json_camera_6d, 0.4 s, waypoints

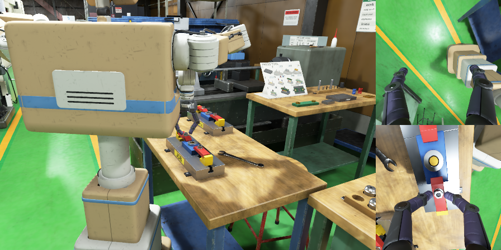R -8 27 1123, -1 94 35, -97 7 -23, 22, tips 0 -20 146, 0 19 146. L -606 -129 1173, -1 94 35, 99 5 -9, 126, tips 0 75 146, 0 -74 147. Base. Camera 520, 1 -94 -35
{"right": {"position": [-0.008, 0.027, 1.123], "rotation": [0.238, 0.344, -0.908, -0.971, 0.070, -0.227], "gripper": 0.022, "thumb": [0.000, -0.020, 0.146], "index": [0.000, 0.019, 0.146]}, "left": {"position": [-0.606, -0.129, 1.173], "rotation": [0.103, -0.346, 0.933, 0.995, 0.049, -0.092], "gripper": 0.126, "thumb": [0.000, 0.075, 0.146], "index": [0.000, -0.074, 0.147]}, "base": [0.000, 0.000, 0.000]}

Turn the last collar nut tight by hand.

{"right": {"position": [-0.008, 0.028, 1.123], "rotation": [0.934, 0.136, -0.331, -0.358, 0.321, -0.877], "gripper": 0.023, "thumb": [0.000, -0.020, 0.146], "index": [0.000, 0.020, 0.146]}, "left": {"position": [-0.607, -0.128, 1.173], "rotation": [0.104, -0.345, 0.933, 0.995, 0.049, -0.092], "gripper": 0.126, "thumb": [0.000, 0.075, 0.146], "index": [0.000, -0.074, 0.147]}, "base": [0.000, 0.000, 0.000]}
